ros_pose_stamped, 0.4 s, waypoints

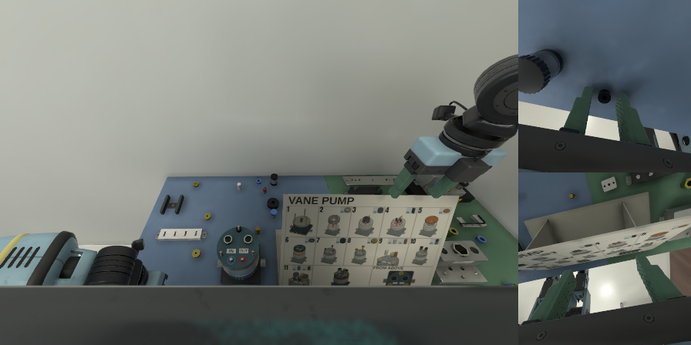R 333 -325 320, 0 0 -100, 1 -100 0, 76. L 211 290 19, 0 1 -100, 3 -100 -1, 30. Base. Head 0 46. Camera 94 0 622, 70 0 -72, 0 -100 0
right_pose: {position: {x: 0.3332, y: -0.3251, z: 0.3198}, orientation: {x: -1.000, y: -0.003, z: 0.002, w: 0.002}}
right_gripper: {position: 0.0760}
left_pose: {position: {x: 0.2110, y: 0.2896, z: 0.0187}, orientation: {x: -1.000, y: -0.015, z: 0.000, w: 0.003}}
left_gripper: {position: 0.0304}
base: {forward: 0.0000, left: 0.0000, turn_left: 0.000}
head: {pan: 0.000, tilt: 0.800}

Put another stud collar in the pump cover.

right_pose: {position: {x: 0.3329, y: -0.3250, z: 0.3191}, orientation: {x: -1.000, y: -0.003, z: 0.003, w: 0.002}}
left_pose: {position: {x: 0.2112, y: 0.2893, z: 0.0143}, orientation: {x: -1.000, y: -0.015, z: 0.002, w: -0.001}}
base: {forward: 0.0000, left: 0.0003, turn_left: 0.000}
head: {pan: 0.000, tilt: 0.791}
